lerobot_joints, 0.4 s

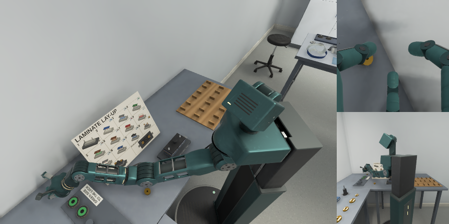R joints 0 64 50 14 -67 70, 848 -38 90, 77 -43 -47, -22 -87 45, 51, tips 0 -34 153, 29 17 153, -29 17 153. Torso joints 543. Base. Camera 331 383 934, -5 -69 -72, -100 8 -1
{"j1.pos": -0.1, "j2.pos": 64.3, "j3.pos": 50.5, "j4.pos": 14.1, "j5.pos": -67.1, "j6.pos": 70.2, "grip.pos": 35, "thumb_x.pos": 0.0, "thumb_y.pos": -34.4, "thumb_z.pos": 152.7, "index_x.pos": 29.0, "index_y.pos": 16.8, "index_z.pos": 152.7, "middle_x.pos": -29.2, "middle_y.pos": 16.9, "middle_z.pos": 152.5, "t1.pos": 542.6, "forward.pos": 0.0, "left.pos": 0.0, "turn_left.pos": 0.0}

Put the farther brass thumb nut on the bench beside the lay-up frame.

{"j1.pos": -0.1, "j2.pos": 65.2, "j3.pos": 50.9, "j4.pos": 14.0, "j5.pos": -68.3, "j6.pos": 70.6, "grip.pos": 34, "thumb_x.pos": 0.0, "thumb_y.pos": -34.2, "thumb_z.pos": 152.6, "index_x.pos": 29.6, "index_y.pos": 17.0, "index_z.pos": 152.8, "middle_x.pos": -29.1, "middle_y.pos": 17.1, "middle_z.pos": 152.2, "t1.pos": 498.3, "forward.pos": -0.3, "left.pos": 0.0, "turn_left.pos": 0.0}
